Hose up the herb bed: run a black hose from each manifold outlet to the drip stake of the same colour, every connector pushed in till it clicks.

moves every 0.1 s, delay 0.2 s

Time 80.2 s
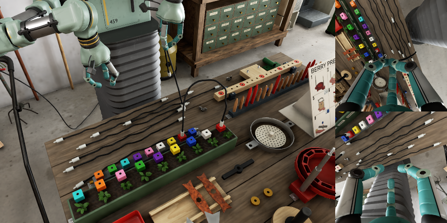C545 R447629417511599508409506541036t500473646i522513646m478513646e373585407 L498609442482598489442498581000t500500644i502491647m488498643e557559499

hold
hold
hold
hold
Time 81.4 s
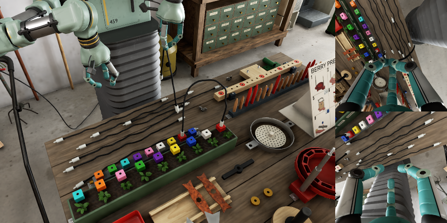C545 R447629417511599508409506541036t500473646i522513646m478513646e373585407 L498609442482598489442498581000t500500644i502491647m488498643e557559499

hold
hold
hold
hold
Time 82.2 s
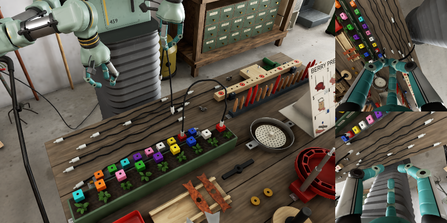C545 R447629417511599508409506541036t500473646i522513646m478513646e373585407 L498609442482598489442498581000t500500644i502491647m488498643e557559499

hold
hold
hold
hold
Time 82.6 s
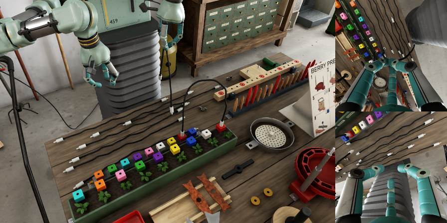C545 R447629417511599508409506541036t500473646i522513646m478513646e373585407 L498609442482598489442498581000t500500644i502491647m488498643e557559499

hold
hold
B500504500
B500515501
B500531502
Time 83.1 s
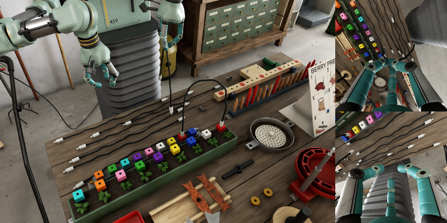C545 R447629417511599508409506541036t500473646i522513646m478513646e373585407 L498609442482598489442498581000t500500644i502491647m488498643e557559499

B501545502
B501550502
R506497504499499501500 B501544502
B500529502
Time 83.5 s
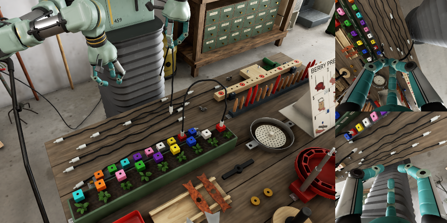C545 R458629423511599508409507541036t500473646i522513646m478513646e388585414 L509609448483598489441499581000t500500644i502491647m488498643e572559508

hold
hold
hold
hold
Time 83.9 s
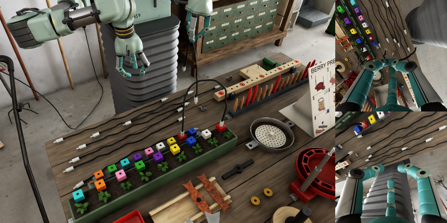C545 R470629430509599507408506540036t500473646i522513646m478513646e393585419 L521609455482598489441498581000t500500644i502491647m488498643e577558510

hold
hold
hold
hold
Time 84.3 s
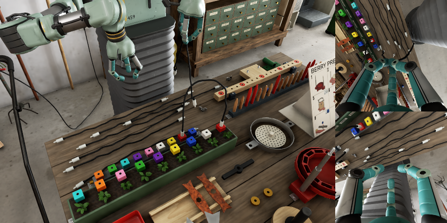C545 R467629428510599508409506540036t500473646i522513646m478513646e394585418 L518609453483598489441498581000t500500644i502491647m488498643e577559512

L496499499500500500500
hold
hold
L501499502
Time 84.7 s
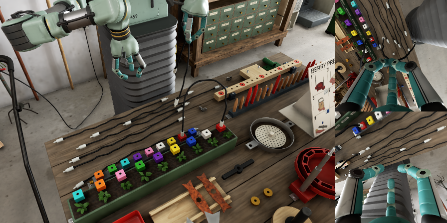C545 R468629429510599508409506540036t500473646i522513646m478513646e393585418 L519609454482598489441498581000t500500644i502491647m488498643e577559511

hold
hold
hold
hold
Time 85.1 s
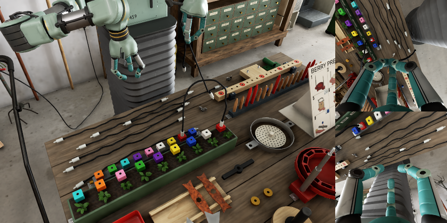C545 R468629429510599508409506540036t500473646i522513646m478513646e393585418 L519609454482598489441498581000t500500644i502491647m488498643e577559511

R499499502 L497497501499502500500
R499499503500501500500 L494495502499505500500
R499499503 L490492503498509499500
L486489503497513499500
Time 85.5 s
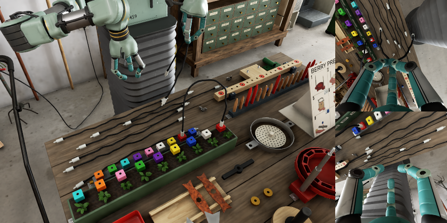C545 R468629429510599508409506540036t500473646i522513646m478513646e393585418 L518609454482598489442498581000t500500644i502491647m488498643e577559511

R499498502 L483488503496515499500
L481487503496517499500
L480487503496517499500
L481486504496517499500
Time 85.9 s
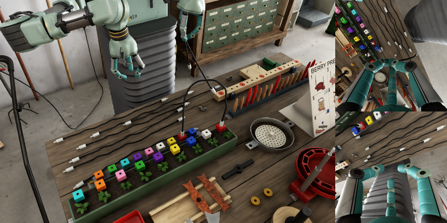C545 R468629429510599508409506541036t500473646i522513646m478513646e393585418 L515606454482598488451501587000t500500644i502491647m488498643e575557510

L481486504496517499500
L481486504496517499500
L481487504497516499500
L482487503497516499500
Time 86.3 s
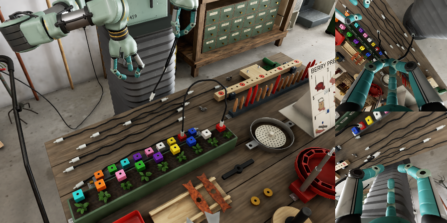C545 R467629429510599508409506541036t500473646i522513646m478513646e393585418 L508602455481597488470506595000t500500644i502491647m488498643e571554508

L484489503497514500500
L488491503497511500500
L493494503
hold
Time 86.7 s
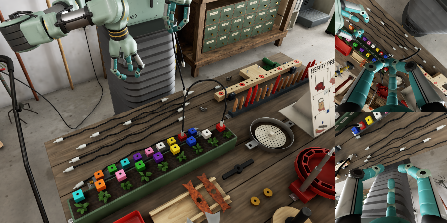C545 R467629429510599508409506541036t500473646i522513646m478513646e393585418 L502599455479597488486509599000t500500644i502491647m488498643e568552506

L499498502
hold
hold
hold
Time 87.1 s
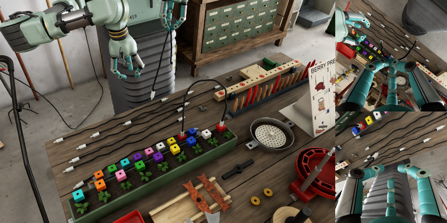C545 R467629429510599508409506541036t500473646i522513646m478513646e393585418 L501598455479597487490511599000t500500644i502491647m488498643e568551506

hold
hold
hold
hold
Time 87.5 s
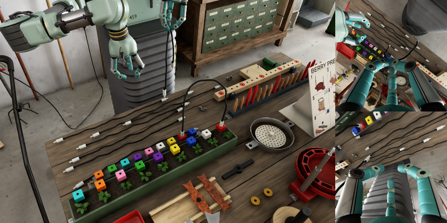C545 R467629429510599508409506541036t500473646i522513646m478513646e393585418 L501598455479597488490511599000t500500644i502491647m488498643e568551506

hold
hold
hold
hold
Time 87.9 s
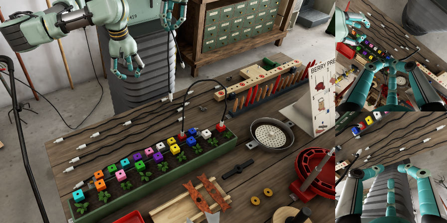C545 R467629429510599508409506541036t500473646i522513646m478513646e393585418 L501598455479597488490511599000t500500644i502491647m488498643e568551506

hold
hold
hold
hold
